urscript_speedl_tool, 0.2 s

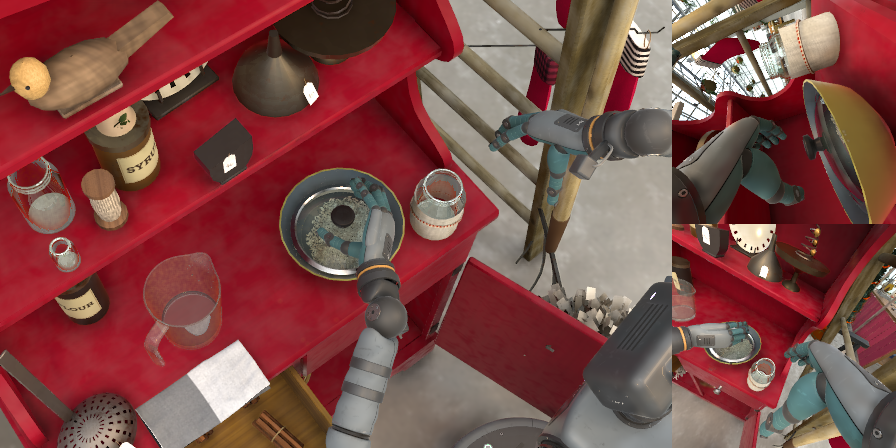R 318 1142 648, -19 97 -13, -64 -2 77, 96, tips 15 -12 123, 21 106 124, 4 107 126, -12 107 122, -28 105 102. L 54 1306 655, -69 33 65, -64 15 -76, 77, tips 15 -1 124, 21 -93 126, 4 -93 125, -13 -93 122, -28 -94 108. Camera 1446, 3 90 44, 100 -3 0

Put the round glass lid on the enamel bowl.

speedl(in_tool([0.002, -0.001, -0.001, 0.00, 0.00, 0.00]), a=5) # right
rq_move(0) # right
set_thumb([0.000, 0.000, 0.000]) # right
set_index([0.000, 0.000, 0.000]) # right
set_middle([0.000, 0.000, 0.000]) # right
set_ring([0.000, 0.000, 0.000]) # right
set_little([0.000, 0.000, 0.000]) # right
speedl(in_tool([-0.137, 0.072, -0.144, 0.00, 0.00, 0.00]), a=5) # left
rq_move(51) # left
set_thumb([0.000, 0.000, 0.000]) # left
set_index([0.000, 0.000, 0.000]) # left
set_middle([0.000, 0.000, 0.000]) # left
set_ring([0.000, 0.000, 0.000]) # left
set_little([0.000, 0.000, 0.000]) # left
